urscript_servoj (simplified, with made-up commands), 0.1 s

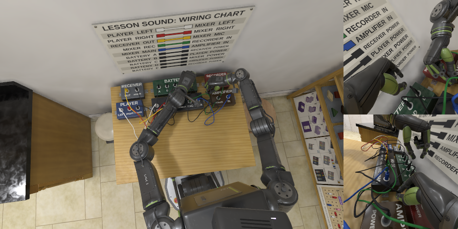R joints 56 22 -31 34 89 -80 -59, 592 -190 873, -24 34 -91, 56 81 16, 0, tips 16 42 124, 19 51 126, 6 44 71, -10 40 63, -21 39 57. L joints 68 8 -77 61 43 -24 26, 669 -102 968, 36 -31 -88, -66 58 -48, 6, tips 15 -32 124, 16 -62 125, 7 -43 75, -10 -40 66, -21 -39 60. Torso joints 466. Base. Camera 291 120 1965, 20 -6 -98, -27 -96 0
right: servoj([0.9826, 0.3769, -0.5479, 0.5935, 1.5525, -1.3900, -1.0289])
right: rq_move(255)
right: set_thumb([0.016, 0.042, 0.124])
right: set_index([0.019, 0.051, 0.126])
right: set_middle([0.006, 0.044, 0.071])
right: set_ring([-0.010, 0.040, 0.063])
right: set_little([-0.021, 0.039, 0.057])
left: servoj([1.1953, 0.1454, -1.3494, 1.0666, 0.7578, -0.4195, 0.4460])
left: rq_move(240)
left: set_thumb([0.015, -0.032, 0.124])
left: set_index([0.016, -0.062, 0.125])
left: set_middle([0.007, -0.043, 0.075])
left: set_ring([-0.010, -0.040, 0.066])
left: set_little([-0.021, -0.039, 0.060])
set_torso([0.466])
set_base([0.000, 0.000, 0.0000])

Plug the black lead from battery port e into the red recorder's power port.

right: set_thumb([0.016, 0.055, 0.119])
right: set_index([0.019, 0.037, 0.120])
right: set_middle([0.006, 0.044, 0.069])
right: set_ring([-0.010, 0.040, 0.061])
right: set_little([-0.020, 0.039, 0.054])
left: rq_move(239)
left: set_little([-0.021, -0.039, 0.059])
set_base([0.000, 0.000, -0.0004])
